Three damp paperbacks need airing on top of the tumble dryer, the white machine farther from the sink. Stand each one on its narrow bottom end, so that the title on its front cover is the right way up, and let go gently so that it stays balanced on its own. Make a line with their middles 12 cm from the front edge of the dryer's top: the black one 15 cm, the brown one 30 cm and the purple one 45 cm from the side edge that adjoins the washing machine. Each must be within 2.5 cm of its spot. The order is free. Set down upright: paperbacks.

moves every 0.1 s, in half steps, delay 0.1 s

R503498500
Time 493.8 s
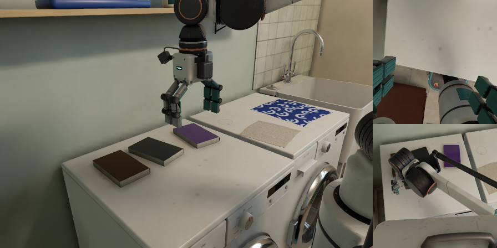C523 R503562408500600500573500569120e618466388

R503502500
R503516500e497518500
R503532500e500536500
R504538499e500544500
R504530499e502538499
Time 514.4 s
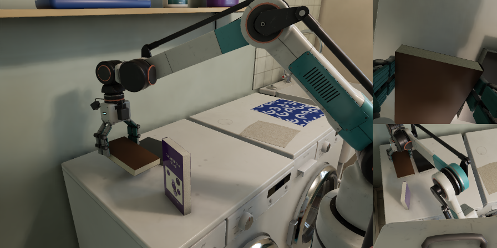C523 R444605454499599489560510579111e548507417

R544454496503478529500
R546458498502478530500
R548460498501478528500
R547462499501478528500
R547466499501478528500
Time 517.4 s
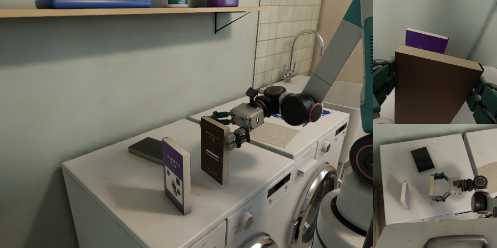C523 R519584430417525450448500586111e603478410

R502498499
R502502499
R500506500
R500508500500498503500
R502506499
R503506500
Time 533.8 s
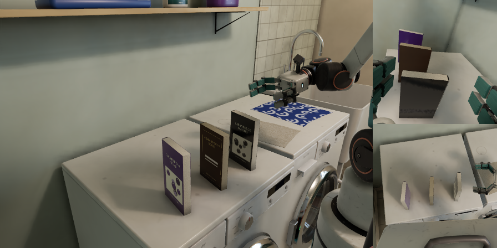C523 R561565465410525464463500593120e617476400

hold
hold
hold
hold
hold
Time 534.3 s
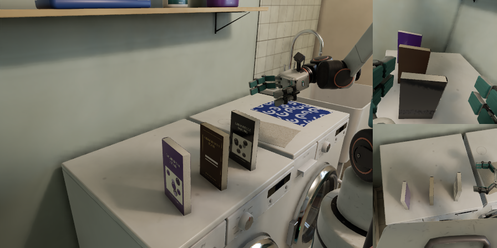C523 R561564465410524464463500593120e617476399

hold
hold
hold
hold
hold
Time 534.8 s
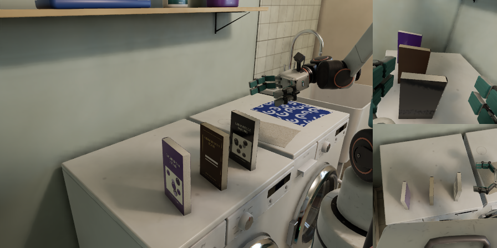C523 R561564465410524464463500593120e617476399

done
